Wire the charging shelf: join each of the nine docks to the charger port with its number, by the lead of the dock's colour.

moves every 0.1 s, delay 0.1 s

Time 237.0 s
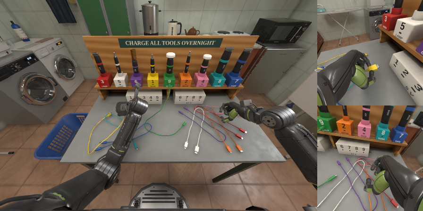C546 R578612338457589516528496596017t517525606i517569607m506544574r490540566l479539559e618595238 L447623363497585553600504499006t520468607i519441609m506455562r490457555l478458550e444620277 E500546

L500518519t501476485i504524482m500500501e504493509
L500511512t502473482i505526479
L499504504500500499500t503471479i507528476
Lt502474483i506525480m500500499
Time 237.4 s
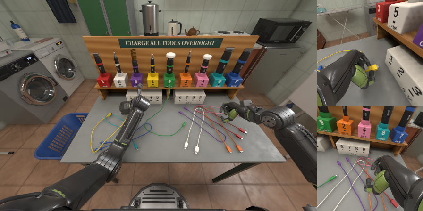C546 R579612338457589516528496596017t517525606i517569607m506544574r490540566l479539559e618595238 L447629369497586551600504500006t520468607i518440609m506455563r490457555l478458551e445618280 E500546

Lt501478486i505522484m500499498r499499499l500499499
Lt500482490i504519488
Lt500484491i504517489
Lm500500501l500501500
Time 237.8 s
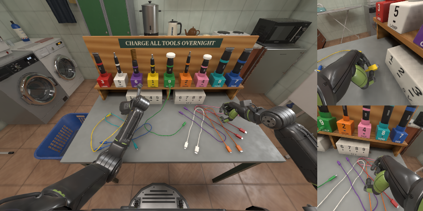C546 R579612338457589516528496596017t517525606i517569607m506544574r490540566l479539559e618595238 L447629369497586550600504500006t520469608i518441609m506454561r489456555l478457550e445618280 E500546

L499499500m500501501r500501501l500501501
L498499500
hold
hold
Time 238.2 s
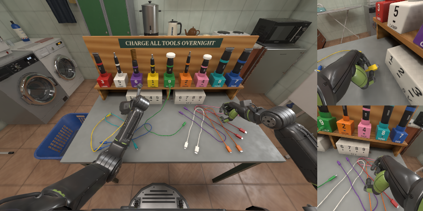C546 R579612338457589516528496596017t517525606i517569607m506544574r490540566l479539559e618595238 L447629369497586550600504500006t520469608i518441609m506455562r490457556l477458551e445618280 E500546

hold
L499500506500501500500t500485492i504516490m500500501l501500500
L499501513500502500500t500486492i503515491
L500501516499503500500t500487493
L500501516499503500500i503514492e496491513
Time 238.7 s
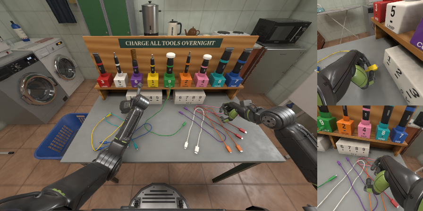C546 R579612338457589516528496596017t517525606i517569607m506544574r490540566l479539559e618595238 L447629373498586550600504498006t520469607i519441609m506455563r490457556l478458551e446616283 E500546

L499501515499503500500t500488494e492491513
L498501512e493492510
L498499508500501499500
L499498505
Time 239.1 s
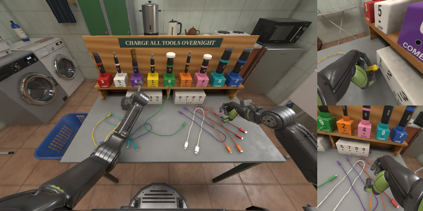C546 R579612338457589516528496596017t517525606i517569607m506544574r490540566l479539559e618595238 L447630379499587549600504494006t520468607i520441609m506455563r490457556l478458551e443613287 E500546

L500498502t500489494
L501497502t502488493
L500500502t502485492i501516489
L499502502t503483491i502518488
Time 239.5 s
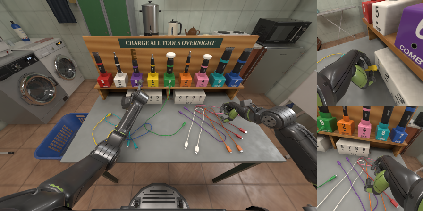C546 R579612338457589516528496596017t517525606i517569607m506544574r490540566l479539559e618595239 L447630380500587549600503494006t518468607i520440609m506455563r490457556l478458551e443612288 E500546

L499501502t503481490i502520486
L500499502t504479488i504522485
Lt504477486i506523483
L500498502i505523483
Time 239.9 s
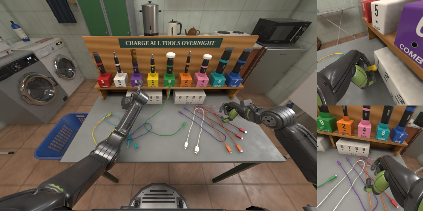C546 R579612338457589516528496596017t517525606i517569607m506544574r490540566l479539559e618595239 L447630381500587549600503494006t518469607i518440609m506455563r490457556l478458551e443612288 E500546

hold
hold
hold
L500497503501499500500
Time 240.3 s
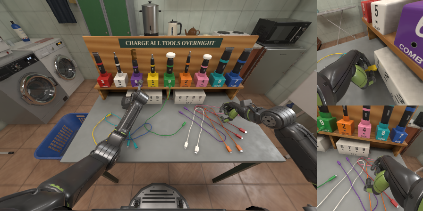C546 R579611338457589516528496596017t517525606i517569607m506544574r490540566l479539559e618595239 L447630381500587549600503494006t519468607i518440609m506455563r490457556l478458551e443612288 E500546

L500497505501498500500
hold
hold
hold
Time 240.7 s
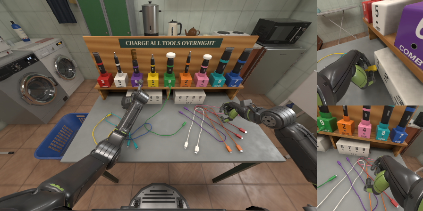C546 R579611338457589516528496596017t517525606i517569607m506544574r490540566l479539559e618595239 L447630381499587549600504496006t517468607i518440609m506455563r490457556l478458551e444611289 E500546

hold
hold
L500498498
L500498492
L499499489
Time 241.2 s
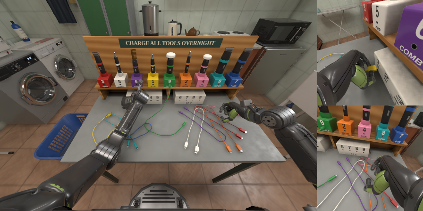C546 R579612338457589516528496596017t517525606i517569607m506544574r490540566l479539559e618595239 L447630380500587550600503495006t520469607i518441609m506455563r490457556l478458551e444613287 E500546

L499499489t502480489i504519487m500500499
L499499492t501484492i503516490m500499498r500499499l500500499
Lt501489494i502512493
Lm500499500
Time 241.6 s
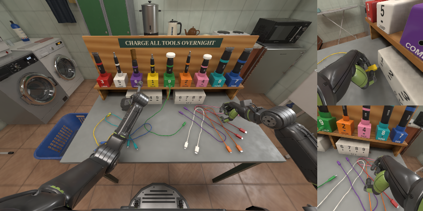C546 R579612338457589516528496596017t517525606i517569607m506544574r490540566l479539559e618595238 L447630377499587549600504495006t521469608i519441609m506454561r490457555l478458550e443614285 E500546

Lm500501501l501500500
hold
hold
hold
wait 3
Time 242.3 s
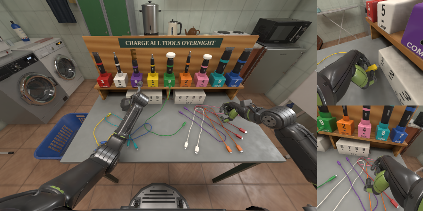C546 R579612338457589516528496596017t517525606i517569607m506544574r490540566l479539559e618595238 L447630377499587549600504495006t521469608i518441609m506455562r490456555l478458550e443614285 E500546

L499498502498501500500
L499498505497502500500
L499498506498503500500
L500498506498503500500
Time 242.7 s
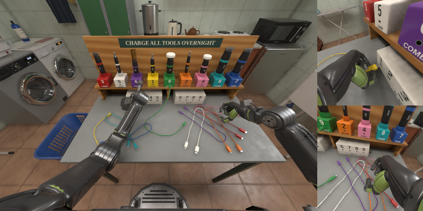C546 R579612338457589516528496596017t517525606i517569607m506544574r490540566l479539559e618595238 L447630378500588547600504493006t521469608i518441609m506455562r490456555l478458550e443613287 E500546

L499498504
L500498503
L500497502
L500496501
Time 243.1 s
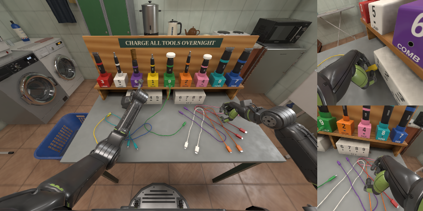C546 R579612338457589516528496596017t517525606i517569607m506544574r490540566l479539559e618595238 L448629380501589545600503491006t521469607i518441609m506455562r490456555l478458550e444611288 E500546

L500498500t500486493i503514491r500501501l500500501
L499501500t500484492i504516490
L498503500t500482490i504518488
L497504500t501479488i505520486
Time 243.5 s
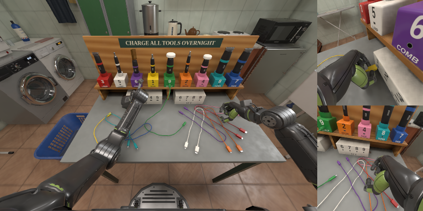C546 R579612338457589516528496596017t517525606i517569607m506544574r490540566l479539559e618595238 L448630380501589546600503491006t521469607i518441609m506455562r490457556l478458551e444611288 E500546

L497504500t501477486i505522484
L497503500t501476486
L498500500
L499497500
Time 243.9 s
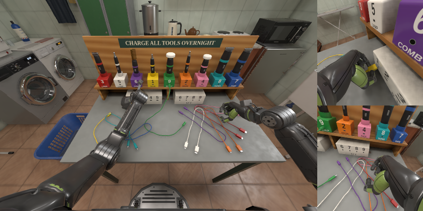C546 R578612338457589516528496596017t517525606i517569607m506544574r490540566l479539559e618595238 L447631381501589546600504491006t521469608i518441609m506455562r490457556l478458551e443612288 E500546

L500496501500499500500
L501497502
L501497502501499500500
hold
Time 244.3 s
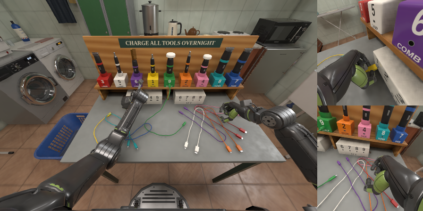C546 R579612338457589516528496596017t517525606i517569607m506544574r490540566l479539559e618595239 L447630381500589546600504493006t521469608i518441609m506455562r490457556l478458551e444611289 E500546

hold
L500498502500500499500
Lt502474484i506524482
L500497502500501500500t501473482i506525480
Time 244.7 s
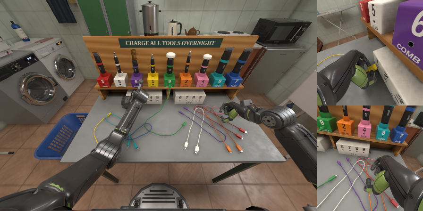C546 R579612338457589516528496596017t517525606i517569607m506544574r490540566l479539559e618595239 L447630381500589545600503493006t521469608i518441609m506455562r490457556l478458551e444611289 E500546

L500497504t502473481
L501497506501498500500e499493507
L501496507501495500500e500490510
L500497508501499500500e497492508
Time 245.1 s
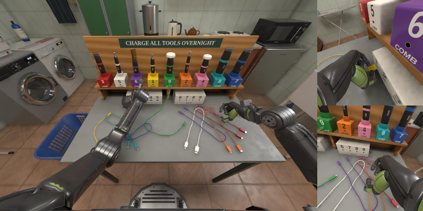C546 R579611338457589516528496596017t517525606i517569607m506544574r490540566l479539559e618595239 L448630382499589546600504496006t521469607i518441609m506455562r490457556l478458551e444609292 E500546

L499499507500503500500e494495504
L498500506500500499500e498495505
L499501507501495499500
L502500507501492500500
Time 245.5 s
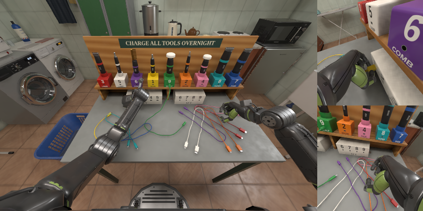C546 R579611338457589516528496596017t517525606i517569607m506544574r490540566l479539559e618595239 L447630384498589546600503498006t520468607i518440609m506455562r490457556l478458551e443607293 E500546

L503499507500492500500e509486511
L501498507500498500500e499491507
L499498506501504500500t503474482i507528479e492498502
L499499506501505499500e493499501
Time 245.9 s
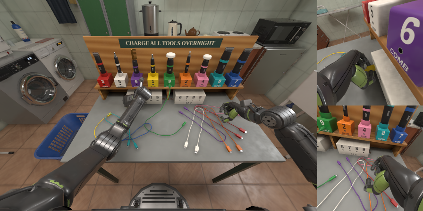C546 R579611338457589516528496596017t517525606i517569607m506544574r490540566l479539559e618595239 L448630384496589546600504501005t519467607i518439609m506455562r490457556l478458551e443605295 E500546

hold
L500499506500501500500
hold
hold
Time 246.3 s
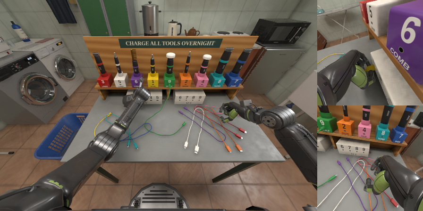C546 R579612338457589516528496596017t517525606i517569607m506544574r490540566l479539559e618595239 L448630384497589546600503500005t518467607i518439609m506455562r490457556l478458551e442606295 E500546

L500498504
L499498502501502500500
L498499501500504500500
L497499500500506500500
L498499500
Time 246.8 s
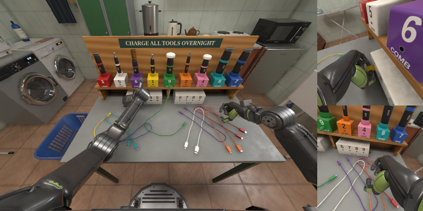C546 R579612338457589516528496596017t517525606i517569607m506544574r490540566l479539559e618595239 L447630384499589546600503496005t519467607i518440609m506455562r490457556l478458551e440607293 E500546

L498499499
hold
hold
hold
R490501503500503500500 L499499499t500485492i503516491
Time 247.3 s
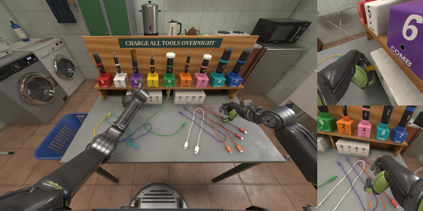C546 R578612338457589516528496596017t517525606i517569607m506544574r490540566l479539559e618595238 L447630383500589546600504493005t519468607i518440609m506455562r490457556l478458551e440608292 E500546

R480504508500507501500 Lt499500500i500501500
R470507513500511501500 L500499499t500502500i499498500
R464509517500514501500 L501498499t500504500i499496500
R459510519501516502500 L501494497t500507500i499492499m500501503r500501502l500501501
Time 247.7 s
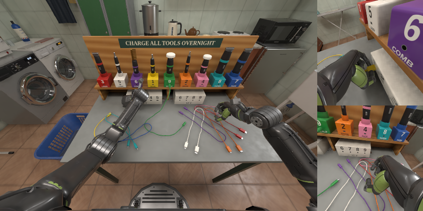C546 R569615343459588521540496592017t517525606i517569607m506544574r490540566l479539559e610604248 L447630383500589546600504494008t519469607i518438609m506455562r490457556l478458551e440608292 E500546

R457510520501517502500 L500488494t499502500i499498499m500501505r500500503l500500503
R456510520501517502500 L499485488t498504499i499495499m500501506r500501504l501502504
R457512520502517501500 L499484482m500500506r500503504l502503504
R462515519502514501500 L499482475500501500500t499502499m500500506r500503504l501502504
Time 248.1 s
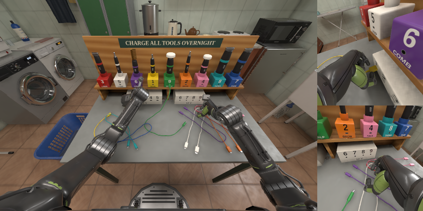C546 R551620352463587533562497579017t517525606i517569607m506544574r490540566l479539559e589616262 L448626379500589546600504494015t518474607i517433608m506456568r490458560l478459554e439609291 E500546

R469516517501510501500 L498480469500502500500m500500505r500502504l500500503
R480516512500506500500 L493481467500505500500r500500502l500499503e480510487
R488514508 L488483468499510500500m500500502r500500502l500500502
R495507504 L484488475499515500500r500500502
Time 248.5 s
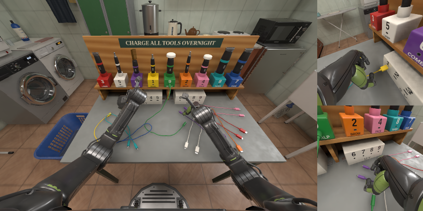C546 R540628359467586538572497570017t517525606i517569607m506544574r490540566l479539559e578620267 L446617366503589546599504487017t518475606i517431608m506456573r490460564l478460558e431614285 E500546

L481493482500517500500r500500502
R500499499 L480496485500517500500r500499501l501500501
L480496486500517500500r500499501
L480496486500518499500
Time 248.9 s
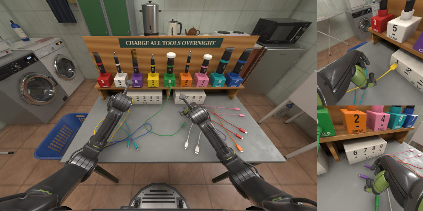C546 R539629360467586538572497570017t517525606i517569607m506544574r490540566l479539559e577620267 L439615359514589544593504463017t518475606i517431608m506456574r490460566l479461559e416617275 E500546

L480496486500518499500
L481496486500517500500e465495476
L481495486500517500500
L480495486500518500500
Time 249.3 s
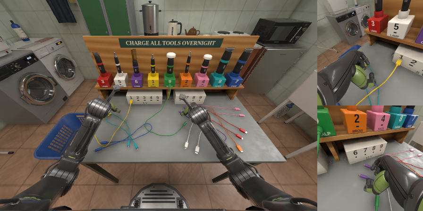C546 R539629360467586538571496570017t517525606i517569607m506544574r490540566l479539559e578620267 L431613353525589538579503439017t518475606i517431608m506456574r490460566l479461560e401615264 E500546

L481496486500518500500
L481496486500517500500
L481496486500517500500
L482495486500518499500
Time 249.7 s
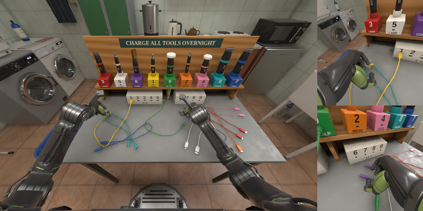C546 R539629360467586538571496570017t517525606i517569607m506544574r490540566l479539559e578620267 L422612346534589530560504420017t518475606i517431608m506456574r490460566l479461560e389610252 E500546

L482495486500517499500
L483496487501516500500
L485496489501515500500
L489496491500511500500
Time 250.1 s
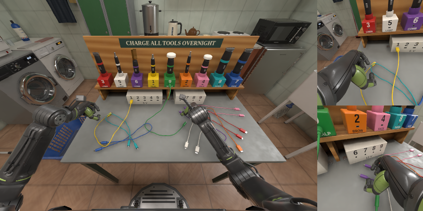C546 R539629360467586538571496570017t517525606i517569607m506544574r490540566l479539559e578620267 L415610341541589521538504407017t518475606i517431608m506456574r490460566l479461560e380603242 E500546

L492497493500507500500
L497498496500504500500
hold
hold
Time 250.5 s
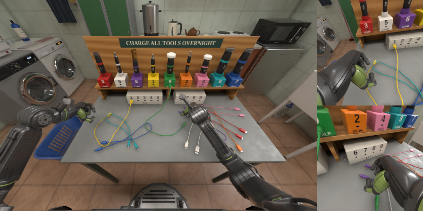C546 R539629360467586538572496570017t517525606i517569607m506544574r490540566l479539559e578620267 L412610339543589517528504404017t518475606i517431608m506456574r490460566l479461560e379601240 E500546

hold
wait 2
R502499499 L503499499
R503500499
hold
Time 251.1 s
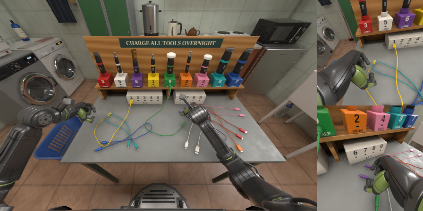C546 R540629360467586538571496570017t517525606i517569607m506544574r490540566l479539559e578620267 L412610338543589516529504404017t518475606i517431608m506456574r490460566l479461560e379601240 E500546

hold
hold
R496507504501501500500t500502499i500498499
R492515509t500509497i501492497m500500498r500500498l500500498
R491518510t500504499i500496499m500500499r500500499l500500499
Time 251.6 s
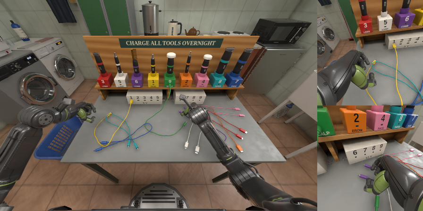C546 R538632362467586539572496569015t517526606i517568607m506544574r490540566l479539559e576621267 L412610339543589516529504404017t518475606i517431608m506456574r490460566l479461560e379601241 E500546

R493516508t501510497i501491497m500500497r500500497l500500498
R496514504500501501500t500497502i499503502m500500501r500500501l500500501e497501501
R499511501t500496502m500500502
R500510500m500500502l500500502
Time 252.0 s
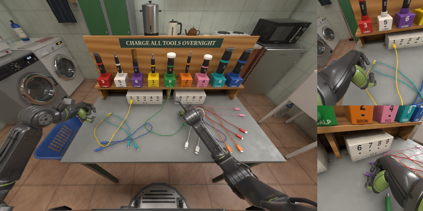C546 R536639365467586539573496569007t518532605i518563606m506543573r490540565l479539558e574622268 L412610338543589516529504404017t518475606i517431608m506456574r490460566l479461560e379601240 E500546

R501510500m500500501
R501506499
hold
hold
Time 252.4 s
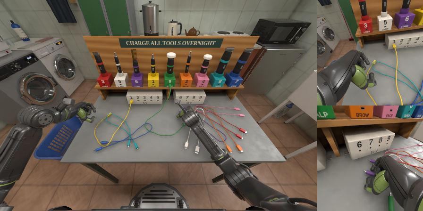C546 R536641365467586540573496569012t519528606i517566608m506543574r490540566l479539560e574622267 L412610339543589517529504404017t518475606i517431608m506456574r490460566l479461560e379601241 E500546

R501502499500500500500t498498501
R501501499t499504501i501495500
R501500499500501500500
hold
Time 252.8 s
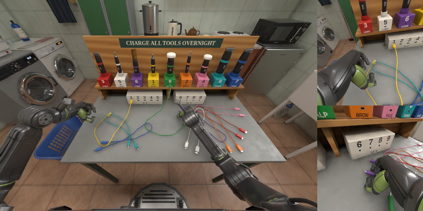C546 R536641365467586540573496568010t518529606i518564608m506543574r490540566l479539560e574622267 L412610339543589516529504404017t518475606i517431608m506456574r490460566l479461560e379601241 E500546

R501501500i500495500
Rt499502500i500495500
Ri500495500
R501501499t499503500i500501500
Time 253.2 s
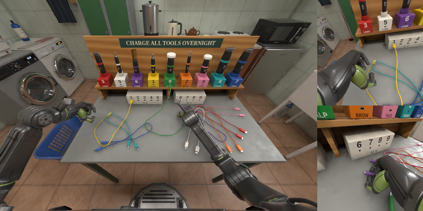C546 R536641365467586540573496568004t518533606i518559608m506543574r490540566l479539560e573622267 L412610339543589517529504404017t518475606i517431608m506456574r490460566l479461560e379601241 E500546

Rt500504498i501494497
Rt502517491i504483489m500500498r500500498l500500498
Rt503526482i506474480m500500497r500500497l501500497
R501499499t504528479i507474478m500500497
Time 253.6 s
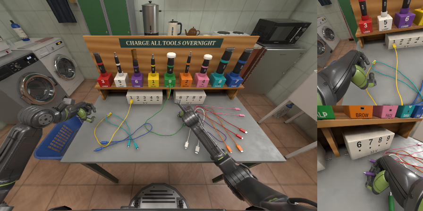C546 R536641365467586540573496568000t518535606i519556607m506543573r490540565l478539559e573622267 L412610339543589516529504404017t518475606i517431608m506456574r490460566l479461560e379601241 E500546

R501494499503500502500t504529479i507474479m500500497r500500497l501501497
R501486499505500505500t503527480i506475480m500500497r500500497
R502478499507500507500t502523484i505477484m500500497l500500498
R502471498508499508500t502519488i505480487m500500497r500500497l500500498
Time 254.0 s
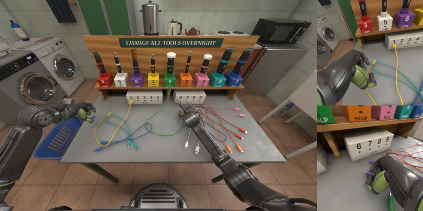C546 R536637365463582544573496568000t519536606i519557607m506543569r490540561l479540555e574623265 L412610338543589516529504404017t518475606i517431608m506456574r490460566l479461560e379601240 E500546

R504468495509496509500t501515491i503483490m500500497l500500498
R506470494509493509500t501513492i503486491m500500497r500501497l500501498e522496490
R504481495506494506500m500500497r500501497l500501498
hold
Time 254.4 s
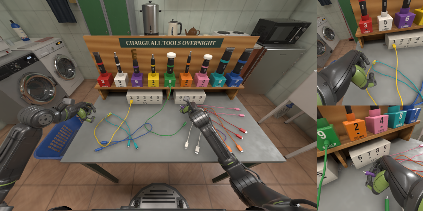C546 R537624364451571551569496572000t518535606i519557607m507543565r490541558l479540553e581622262 L412610339543589516529504404017t518475606i517431608m506456574r490460566l479461560e379601241 E500546

R500499499
Ri503486492m500501499r499501499l500501499
hold
R501499499
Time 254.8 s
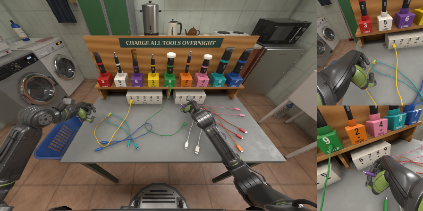C546 R536624364450570551568496573000t518535606i519556607m507544563r490541556l478541551e581622261 L412610338543589516529504404017t518475606i517431608m506456574r490460566l479461560e379601241 E500546

R504495497501497502500m500501500r500502499
R508488492504490505500
R512484489505485507500
R512482488505484508500
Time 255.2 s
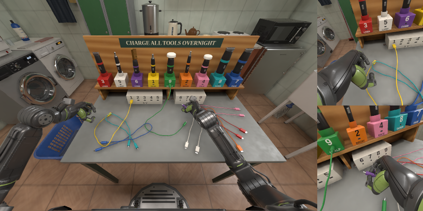C546 R538621362441566548561497579001t518535606i519556607m507545563r490543555l478542551e590618258 L412610338543589516529504404017t518475606i517431608m506456574r490460566l479461560e379601240 E500546

R512482488505484509500t501515491i503485491
R511481488505484509500
R510482488504484509500t502518488i504482488
R510482488503484509500t502521486i504480486
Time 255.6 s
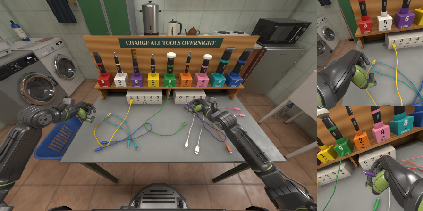C546 R542613356424554535541497591001t518535606i519556607m506545563r490543555l478542551e606608252 L412610339543589516529504404017t518475606i517431608m506456574r490460566l479461560e379601241 E500546

R510483489502484509500t503524483i505477483
R511484491502486509500t503526480i506475480e526466498
R511485492501487509500t504529478i507474478e512484497
R509484491500486509500t503527480i506475479e501499498
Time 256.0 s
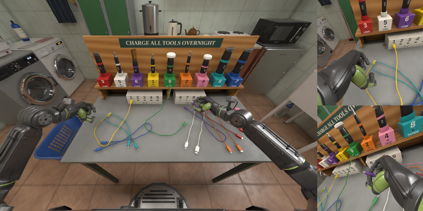C546 R546605352411542519520498598000t519536606i519556607m507545563r490543555l478542551e617595251 L412609339543589516529504404017t518475606i517431608m506456574r490460566l479461560e378601241 E500546

R508482490501484510500t502523484i505477483m500500498r500501499l500501499
R508482489501483510500t502519487i505480486m500501497r500501498l500501498
R509480489500484511500t501515491i503484490
R509474488499485512500t501513492i503486491m500501500
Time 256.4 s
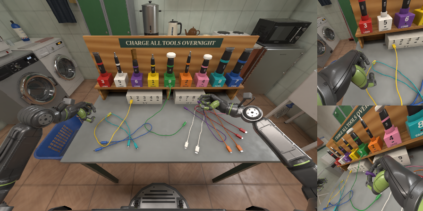C546 R549597347404528497497499600000t519536606i519556607m507546561r490544554l478543550e614599252 L412609339543589517529504404017t518475606i517431608m506456574r490460566l479461560e378601241 E500546

R510469488498487513500m500499501r500500501l501499501
R512462489497491514500m500499502
R512457490496495515500
R512454491496497516500
